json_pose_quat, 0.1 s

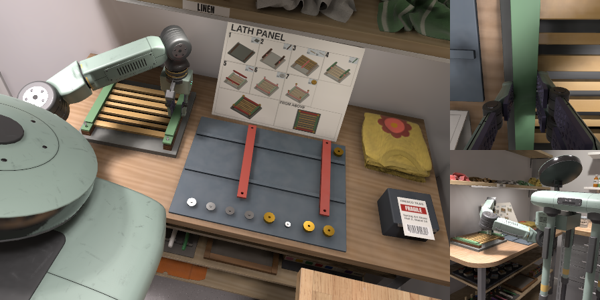R 715 5 865, 1 0 -100, -12 99 0, 25. Base. Camera -45 -306 1682, 62 12 -77, 28 -95 8
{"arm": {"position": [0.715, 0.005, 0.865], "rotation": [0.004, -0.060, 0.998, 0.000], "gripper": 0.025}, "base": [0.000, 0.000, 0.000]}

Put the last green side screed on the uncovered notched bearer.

{"arm": {"position": [0.715, 0.006, 0.862], "rotation": [0.001, -0.062, 0.998, 0.000], "gripper": 0.015}}
